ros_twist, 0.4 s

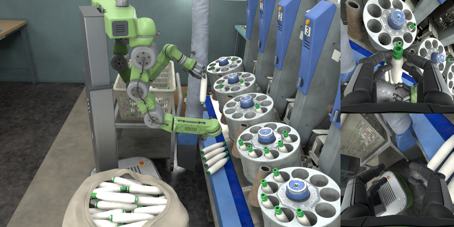R 412 -141 641, 5 79 -62, 71 -46 -53, 52, tips 19 -34 146, 18 34 147, -18 35 146, -18 -33 146. L 519 30 926, 78 -29 -56, 3 -86 50, 13, tips 18 15 145, 18 -14 145, -18 -18 146, -18 18 146. Base. Camera -262 -1367 1566, 33 80 -50, 93 -36 3

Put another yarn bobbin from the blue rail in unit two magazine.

right_twist: {linear: {x: 0.037, y: -0.124, z: -0.073}, angular: {x: -0.56, y: 0.05, z: -0.27}}
right_gripper: {position: 0.052}
right_thumb: {thumb_x: 0.000, thumb_y: 0.000, thumb_z: 0.000}
right_index: {index_x: 0.000, index_y: 0.000, index_z: 0.000}
right_middle: {middle_x: 0.000, middle_y: 0.000, middle_z: 0.000}
right_ring: {ring_x: 0.000, ring_y: 0.000, ring_z: 0.000}
left_twist: {linear: {x: 0.101, y: -0.049, z: 0.201}, angular: {x: 0.03, y: -0.45, z: 0.01}}
left_gripper: {position: 0.000}
left_thumb: {thumb_x: 0.000, thumb_y: 0.000, thumb_z: 0.000}
left_index: {index_x: 0.000, index_y: 0.000, index_z: 0.000}
left_middle: {middle_x: 0.000, middle_y: 0.000, middle_z: 0.000}
left_ring: {ring_x: 0.000, ring_y: 0.000, ring_z: 0.000}
cmd_vel: {linear: {x: 0.000, y: 0.000}, angular: {z: 0.000}}
